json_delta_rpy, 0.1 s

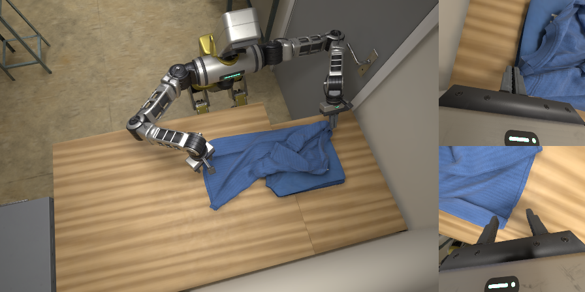R 452 -240 139, 4 11 -99, 48 -87 -8, 59. L 438 382 80, 57 3 -82, -8 -99 -9, 3. Base. Camera 803 -323 1223, -35 14 -93, 32 95 3

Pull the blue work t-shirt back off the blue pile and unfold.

{"right": {"position": {"x": 0.6, "y": 2.1, "z": 0.1}, "rotation": {"roll": 0.0, "pitch": 0.1, "yaw": 0.8}}, "left": {"position": {"x": -1.6, "y": 2.3, "z": -0.2}, "rotation": {"roll": -0.2, "pitch": -0.1, "yaw": 0.5}, "grip": 0.02}, "base": {"forward": 0.0, "left": 0.0, "turn_left": -0.1}}
